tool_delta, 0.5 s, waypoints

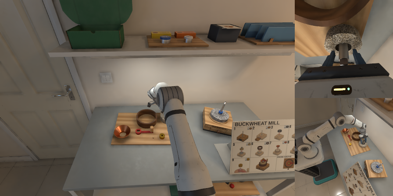R 162 712 739, 53 85 0, -1 0 100, 57. Base. Camera 784, 0 61 79, 100 0 0

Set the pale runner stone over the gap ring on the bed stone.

R500500500500500500443 B500500500
